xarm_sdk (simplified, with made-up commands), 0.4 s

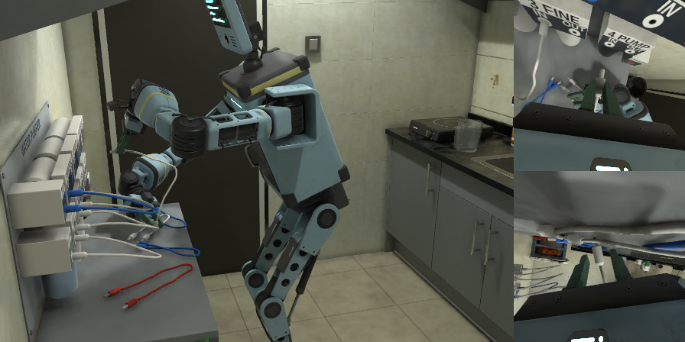R 462 98 817, -36 82 -44, -76 -53 -38, 38. L 550 59 1074, 45 -13 -88, 1 -99 15, 14. Base. Camera 524 1756 1532, -23 -92 -31, -97 25 -1
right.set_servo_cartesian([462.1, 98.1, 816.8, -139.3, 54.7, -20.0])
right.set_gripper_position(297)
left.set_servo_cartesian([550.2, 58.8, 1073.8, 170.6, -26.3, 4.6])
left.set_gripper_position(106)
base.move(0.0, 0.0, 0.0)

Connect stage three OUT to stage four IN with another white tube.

right.set_servo_cartesian([461.7, 100.9, 815.3, -139.2, 54.8, -20.0])
left.set_servo_cartesian([550.3, 58.9, 1073.6, 170.6, -26.3, 4.6])
left.set_gripper_position(1)
base.move(0.0, 0.1, 0.0)
